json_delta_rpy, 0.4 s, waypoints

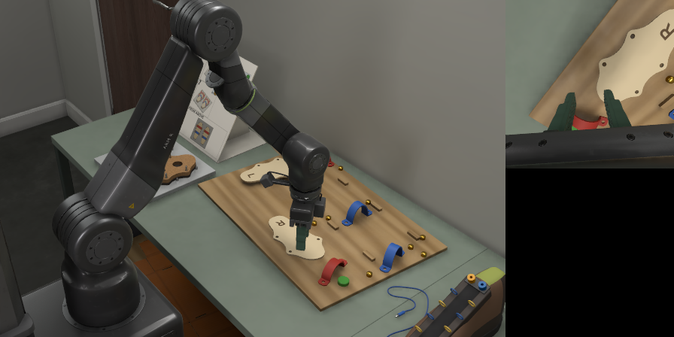R 515 -87 85, 0 1 -100, 77 64 0, 38. Base. Camera -298 -968 1071, 50 66 -55, 79 -61 -1

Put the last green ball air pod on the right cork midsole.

{"arm": {"position": {"x": 26.4, "y": -101.7, "z": -12.2}, "rotation": {"roll": -0.4, "pitch": -0.1, "yaw": 0.0}}, "base": {"forward": -0.1, "left": 0.2, "turn_left": 0.0}}
